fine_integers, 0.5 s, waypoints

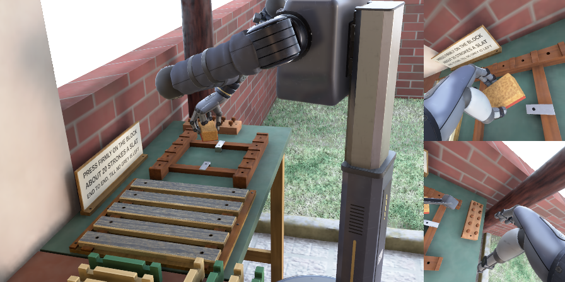R 409 -252 285, 0 0 -100, 100 0 0, 96, tips 15 -12 123, 21 106 124, 4 106 125, -13 107 122, -28 104 102. L 442 -16 98, 0 0 -100, -76 -65 0, 48, tips 16 -15 124, 24 -78 125, 7 -77 125, -10 -43 56, -22 -42 51. Base. Camera -423 1211 691, 52 -76 -39, -83 -55 -5
40859,-25155,28470,-22218,-22200,3,9600,1494,-1205,12306,2111,10565,12424,395,10633,12532,-1255,10669,12163,-2815,10436,10223,44163,-1628,9754,28509,-13120,64,4779,1625,-1475,12443,2405,-7767,12524,695,-7741,12525,-985,-4328,5572,-2184,-4201,5082,0,0,0

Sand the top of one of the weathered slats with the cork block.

40852,-25149,28481,-22223,-22203,7,9600,1492,-1200,12307,2112,10562,12425,393,10631,12533,-1256,10666,12164,-2816,10434,10224,42049,593,9666,26389,-17012,-1,3296,1971,-5881,10941,2170,-5509,12009,592,-5499,11807,-999,-4271,5590,-2135,-4159,5119,0,0,1
